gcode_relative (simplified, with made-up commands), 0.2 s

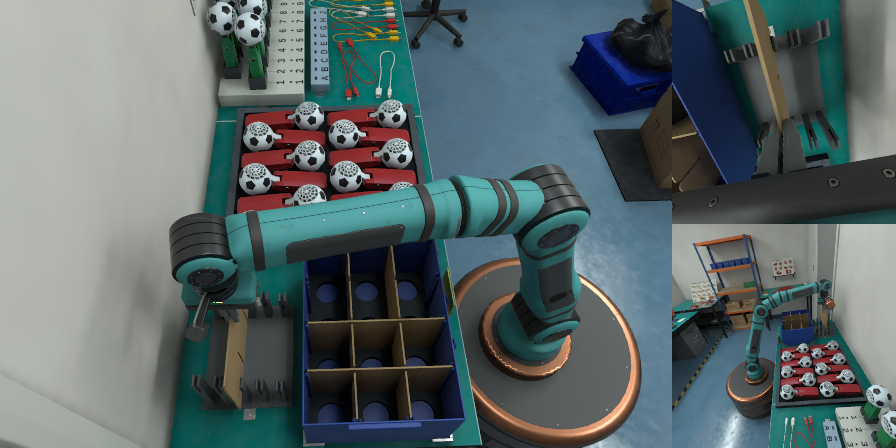R 794 214 215, 0 0 -100, 100 7 0, 2. Base. Camera 596 547 1014, 2 -55 -83, -100 -4 0

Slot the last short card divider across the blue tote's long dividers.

G91 G1 X-0.8 Y-1.0 Z34.7 A0.5 B-0.4 C1.4 S0.0
